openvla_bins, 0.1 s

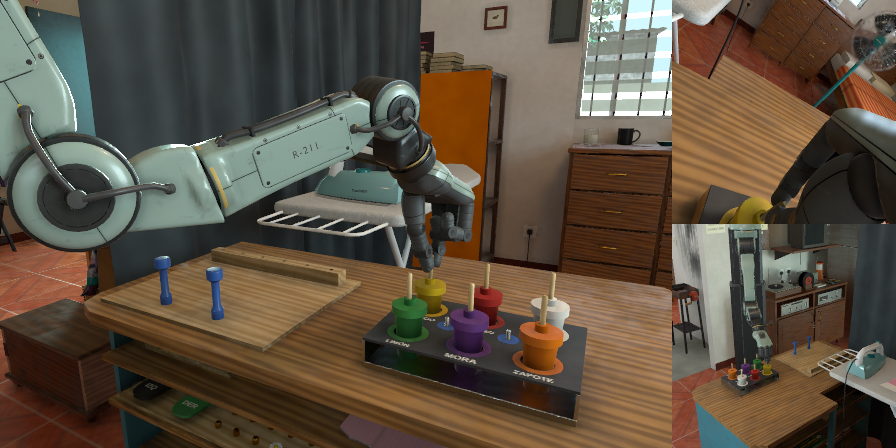R 148 53 713, 6 97 25, 74 -21 64, 0, tips 19 45 149, 22 67 150, 8 53 81, -14 50 72. Base. Camera 349, -1 -97 -23

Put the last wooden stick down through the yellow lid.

128 128 128 128 128 128 0 128 128 128 128 128 128 128 128 128 128 128 128 128 128 128
